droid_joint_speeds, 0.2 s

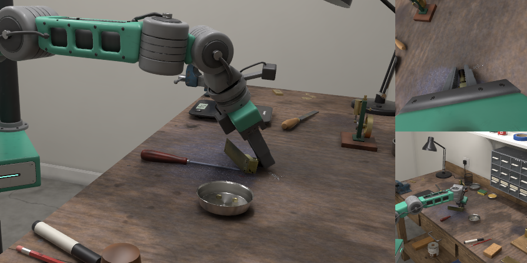R joints -34 53 13 30 -49 52 8, 551 548 24, 1 57 -82, 96 -24 -16, 20. Torso joints 423. Camera 1207 6 338, -82 48 -31, 49 87 6

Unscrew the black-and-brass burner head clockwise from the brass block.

[-0.25, -1.19, 1.22, 0.29, 1.16, -0.29, -1.22, 1.00, 0.000]
